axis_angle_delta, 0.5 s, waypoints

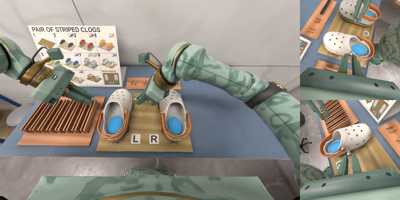R 399 39 145, 3 60 -80, 96 -25 -15, 13. L 386 219 167, 1 -58 -81, -99 -10 6, 13. Base. Head 0 55. Camera 179 0 457, 57 0 -82, 0 -100 0

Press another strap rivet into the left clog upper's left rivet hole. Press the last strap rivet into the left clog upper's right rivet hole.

right position: -2.3 2.2 -1.5; rotation: -0.12 -0.48 0.87 16.5; gripper: 1.0
left position: -1.0 1.3 -4.2; rotation: 0.11 -0.47 -0.88 7.3; gripper: 1.0
base: 0.0 0.0 0.0
head: 0.2 0.0
